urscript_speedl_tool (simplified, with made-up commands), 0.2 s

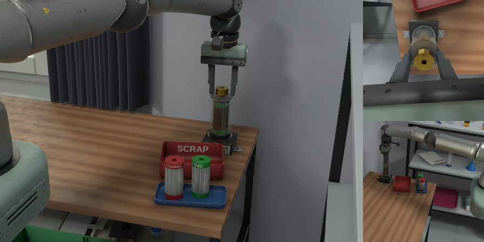R 113 470 1298, 0 100 0, -98 0 20, 44. Base. Camera 1336, 1 40 92, 100 -2 0

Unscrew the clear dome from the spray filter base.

speedl(in_tool([0.002, 0.001, 0.002, 0.00, 0.00, 0.00]), a=5)
rq_move(154)
set_base([0.000, 0.000, 0.00])
